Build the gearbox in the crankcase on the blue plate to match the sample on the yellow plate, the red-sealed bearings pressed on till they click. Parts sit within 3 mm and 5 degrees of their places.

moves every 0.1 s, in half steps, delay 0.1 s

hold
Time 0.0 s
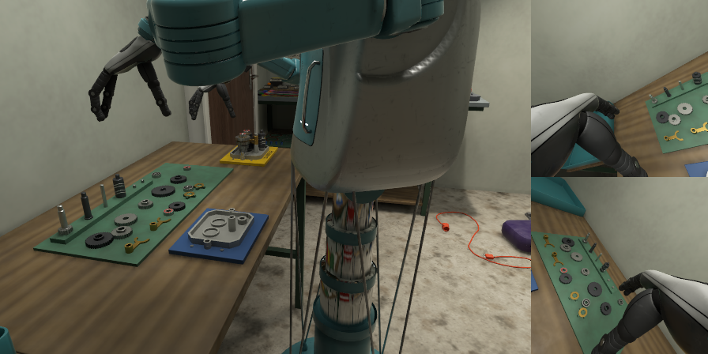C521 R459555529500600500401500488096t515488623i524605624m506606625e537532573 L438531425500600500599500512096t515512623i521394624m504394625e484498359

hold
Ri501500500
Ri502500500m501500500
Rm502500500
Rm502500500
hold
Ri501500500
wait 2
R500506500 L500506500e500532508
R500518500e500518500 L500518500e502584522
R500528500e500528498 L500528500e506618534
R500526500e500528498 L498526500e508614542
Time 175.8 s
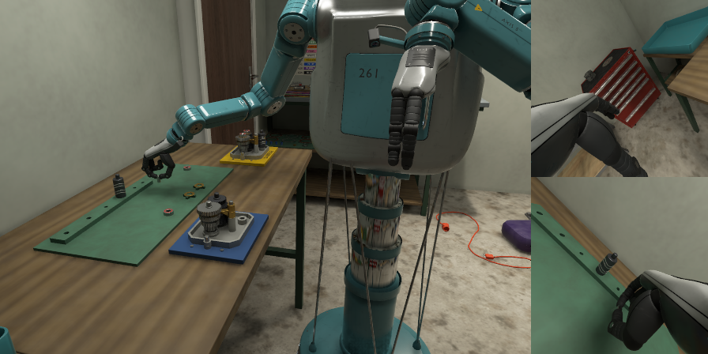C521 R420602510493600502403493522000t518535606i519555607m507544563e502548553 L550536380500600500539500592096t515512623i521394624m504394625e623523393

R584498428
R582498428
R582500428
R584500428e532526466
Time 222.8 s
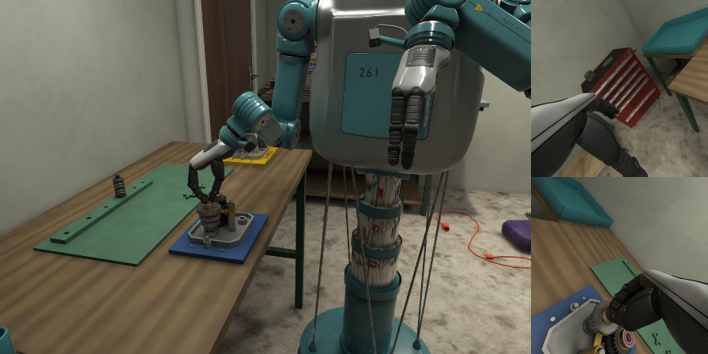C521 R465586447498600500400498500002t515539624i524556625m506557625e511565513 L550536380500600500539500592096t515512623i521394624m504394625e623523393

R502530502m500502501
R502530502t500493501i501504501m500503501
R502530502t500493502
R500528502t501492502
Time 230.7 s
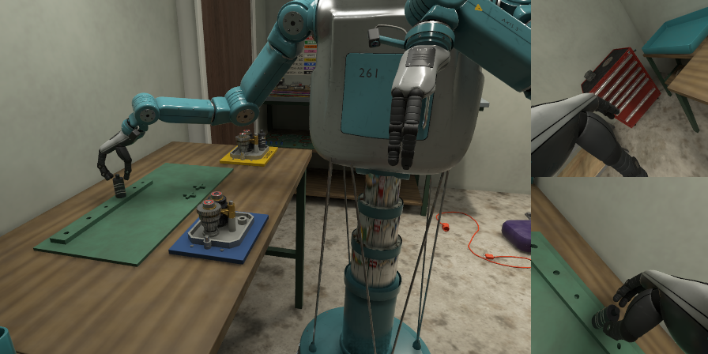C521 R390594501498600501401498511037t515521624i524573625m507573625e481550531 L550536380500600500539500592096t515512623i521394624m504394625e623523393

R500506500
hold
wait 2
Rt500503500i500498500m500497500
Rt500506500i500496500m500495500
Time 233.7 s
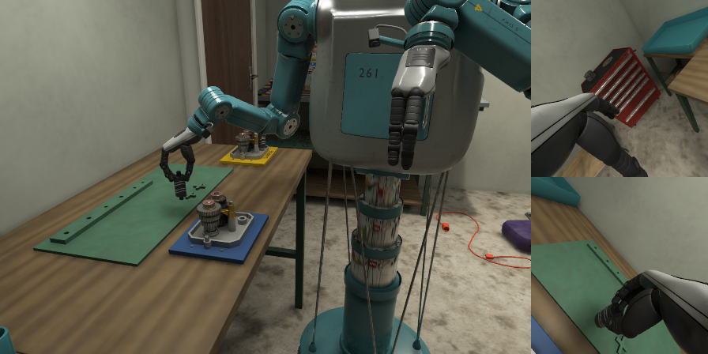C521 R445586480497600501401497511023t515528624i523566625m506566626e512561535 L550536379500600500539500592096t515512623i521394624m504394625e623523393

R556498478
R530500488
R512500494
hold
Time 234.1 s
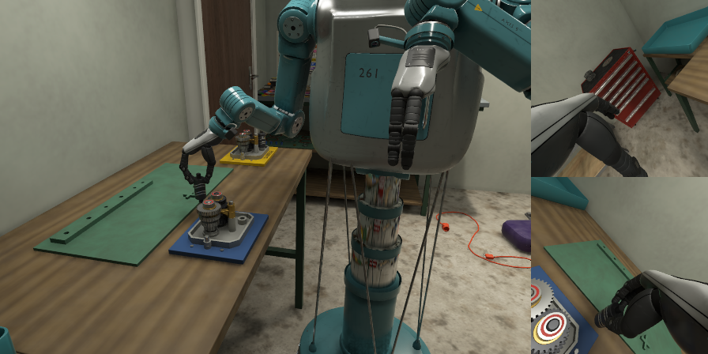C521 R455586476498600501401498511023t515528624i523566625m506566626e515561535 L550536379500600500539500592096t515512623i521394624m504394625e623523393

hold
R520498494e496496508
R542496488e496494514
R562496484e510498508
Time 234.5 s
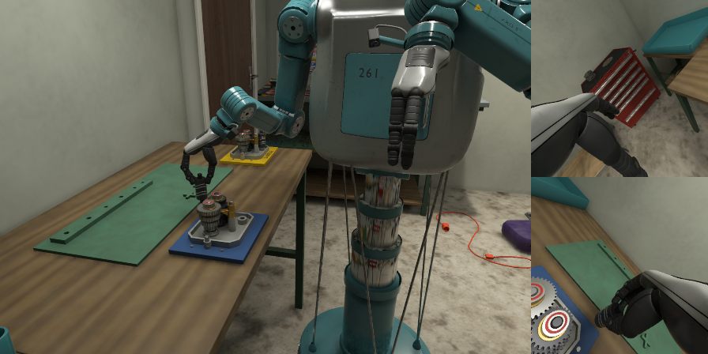C521 R458586475498600501401498511023t515528624i523566625m506566626e514560536 L550536380500600500539500592096t515512623i521394624m504394625e623523393

R574496480e526504496
R580494476498500498500e536508490
R576496474e536508484
R566502464e530512472
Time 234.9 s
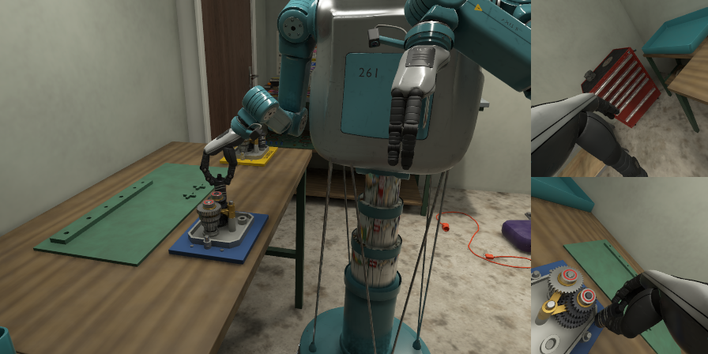C521 R473585471498600500401498511023t515528624i523566625m506566626e520561534 L550536379500600500539500592096t515512623i521394624m504394625e623523393

R552508452500500500500
R536512448
R522514454
R510514472
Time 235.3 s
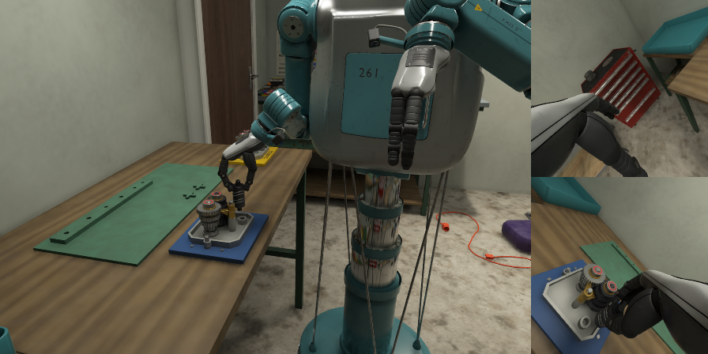C521 R483587462498600500401498511023t515528624i523566625m506566626e524564526 L550536379500600500539500592096t515512623i521394624m504394625e623523393

R504512490
R500510498
R500508500t499512497
R500506500
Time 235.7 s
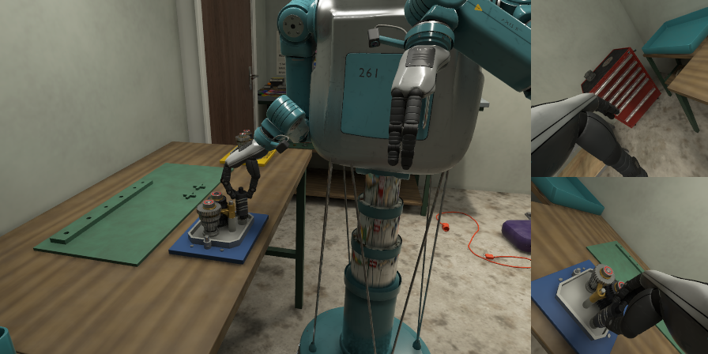C521 R484590459498600500401498511023t515528624i523566625m506566626e525564525 L550536380500600500539500592096t515512623i521394624m504394625e623523393

R500506500
R500510500
R500514500
R500510500
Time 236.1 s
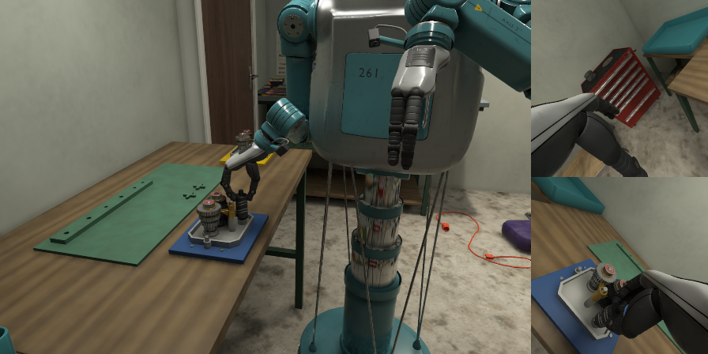C521 R484592459498600500401498511023t514528624i523566625m506566626e525564526 L550536380500600500539500592096t515512623i521394624m504394625e623523393

hold
hold
Rt500506498i500497499m500496498
Rt499500500i500499500m500499500
R500500502500498500500t500499500i500501500m500501500
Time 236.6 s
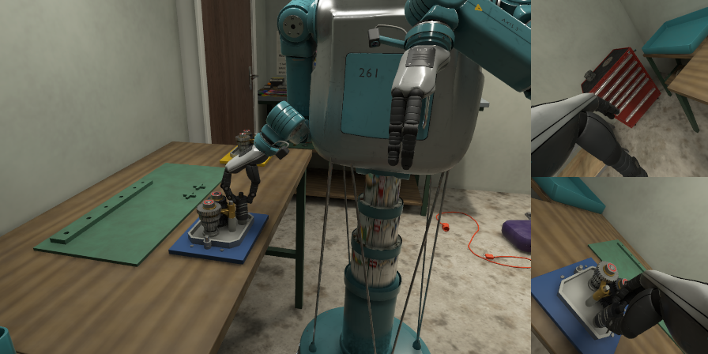C521 R484593459498600500401498511024t514527624i524566625m506566626e525564526 L550536380500600500539500592096t515512623i521394624m504394625e623523393

R500498500t500499500i500502500m500502500
R500482500t500498500i500503500m500503500
R500464500t500498500i500503500m500503500
R500456500t501495500i500505500m500505500e488504486
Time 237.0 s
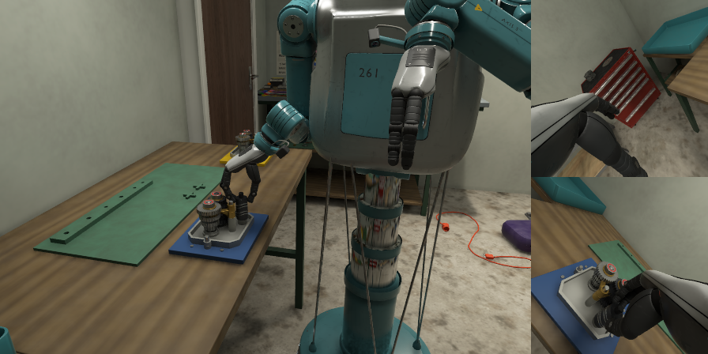C521 R484590459498600500401498510029t514525624i524568625m506569626e525564525 L550536380500600500539500592096t515512623i521394624m504394625e623523393

R500460500
R500474500
hold
hold
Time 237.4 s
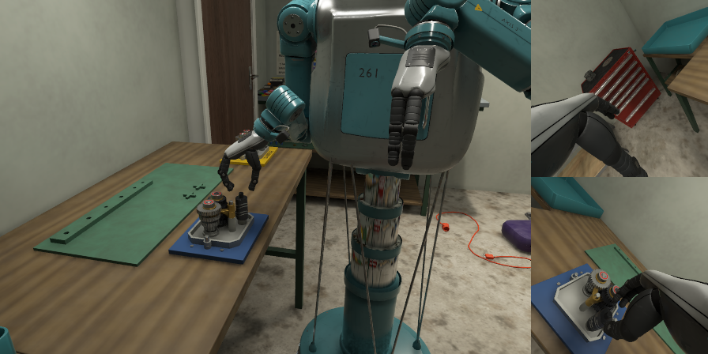C521 R484584459498600500401498510037t515521624i524573625m506573626e523565523 L550536380500600500539500592096t515512623i521394624m504394625e623523393

hold
R500496500 L500496500
R500482500e500484502 L500482500e490500514
R500464500e500464502 L500464500e484494524
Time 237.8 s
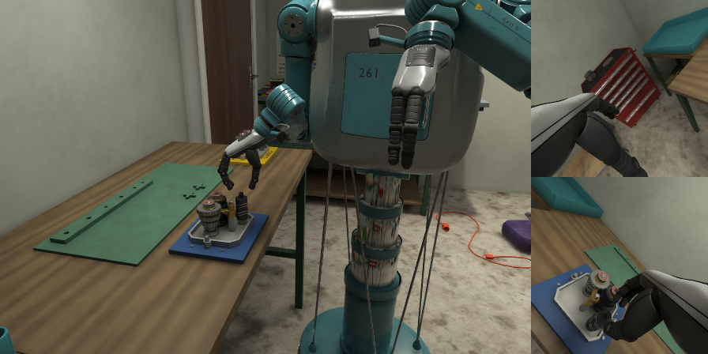C521 R484582459498600500401498510037t515521624i524573625m506573626e523564523 L550535379500600500539500592096t515512623i521394624m504394625e622523394

R500450500e500454500 L500450502e482480526
R500446500e498456498 L500444502e482474522
R500448500e498456498 L500446500e482472520
R500452500e500456500 L500454500e484474520
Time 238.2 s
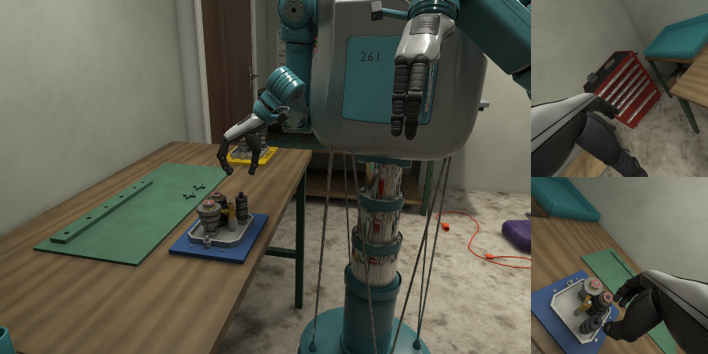C521 R484571459498600500401498510037t515521624i524573625m506573626e523554522 L550524380500600500539500592096t515512623i521394624m504394625e619518399

R500462500e502456504 L500464500e488480524
R500480500e504464508 L500480500e492488522
Le496498512
hold
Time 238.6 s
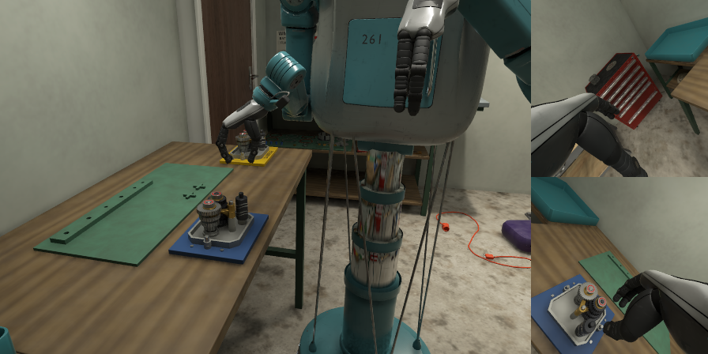C521 R484566459498600500401498510037t515521624i524573625m506573626e523547523 L550519380500600500539500592096t515512623i521394624m504394625e617515403

hold
hold
hold
L500500500
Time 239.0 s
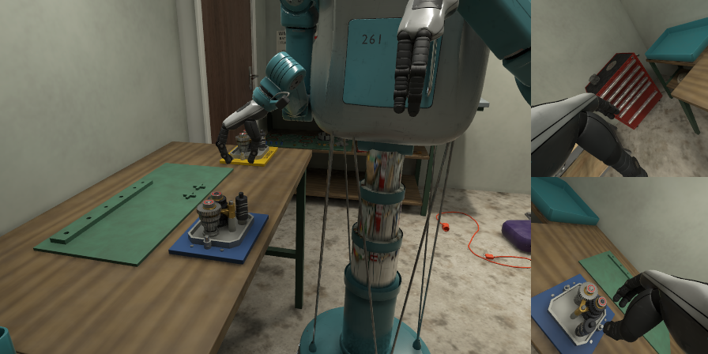C521 R484566459498600500401498510037t515521624i524573625m506573626e523548523 L550519380500600500539500592096t515512623i521394624m504394625e617516403

hold
hold
hold
hold
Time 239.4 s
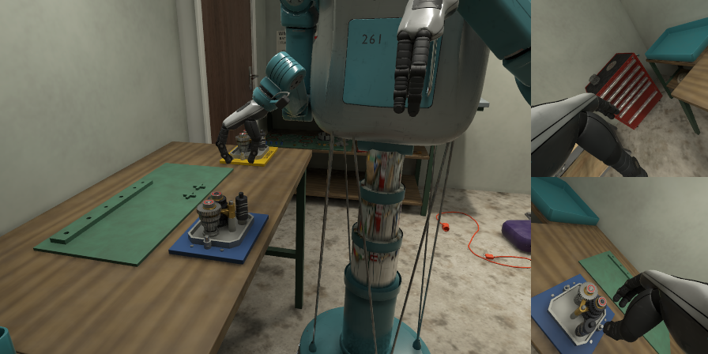C521 R484566459498600500401498510037t515521624i524573625m506573626e523548523 L550519380500600500539500592096t515512623i521394624m504394625e617516403

hold
hold
hold
hold
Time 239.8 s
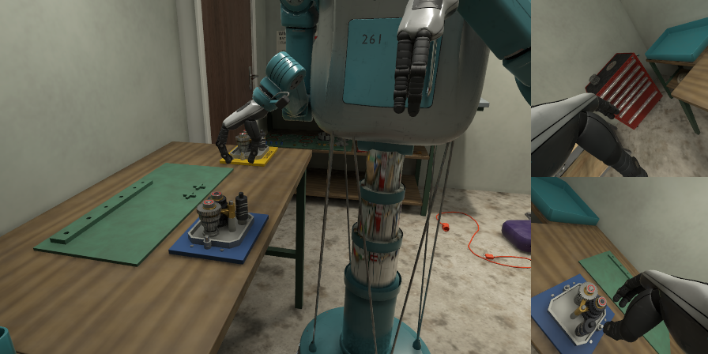C521 R484566459498600500401498510037t515521624i524573625m506573626e523548523 L550519380500600500539500592096t515512623i521394624m504394625e617516403

done
